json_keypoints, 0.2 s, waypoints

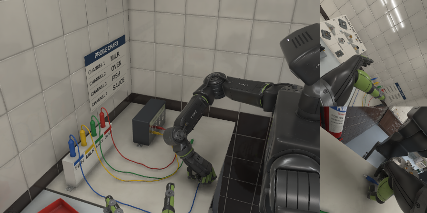R 302 -116 0, -1 1 -100, -100 0 1, 14, tips 17 26 106, 17 68 108, 7 44 74, -10 41 66, -21 40 59. L 325 367 377, 56 -82 13, -83 -55 11, 96, tips 15 12 123, 21 -106 124, 4 -106 125, -13 -107 122, -28 -104 102. Base. Camera 147 741 797, 31 -82 -48, -94 -35 1
{"right": {"points": [303.2, -117.3, 119.9, 319.7, -115.9, -0.2, 285.3, -115.8, 0.0], "thumb": [17.4, 26.3, 106.2], "index": [17.1, 67.5, 108.0], "middle": [6.6, 44.0, 73.7], "ring": [-10.1, 40.7, 66.0], "little": [-21.2, 39.6, 59.1]}, "left": {"points": [257.8, 465.3, 361.6, 277.4, 335.3, 383.6, 373.2, 399.4, 370.9], "thumb": [15.0, 12.0, 123.1], "index": [21.1, -105.6, 124.2], "middle": [4.0, -106.2, 125.3], "ring": [-12.6, -106.9, 121.5], "little": [-28.2, -104.4, 102.2]}, "base": [0.0, 0.0, 0.000]}

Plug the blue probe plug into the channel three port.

{"right": {"points": [303.2, -116.8, 114.2, 317.4, -115.5, -5.9, 287.4, -115.4, -5.7], "thumb": [17.3, 31.3, 106.2], "index": [18.1, 62.5, 108.1], "middle": [6.6, 43.9, 73.7], "ring": [-10.2, 40.6, 66.1], "little": [-20.9, 39.6, 59.1]}, "left": {"points": [257.8, 465.6, 361.6, 277.4, 335.6, 383.5, 373.3, 399.7, 370.9]}, "base": [0.1, 0.0, 0.000]}
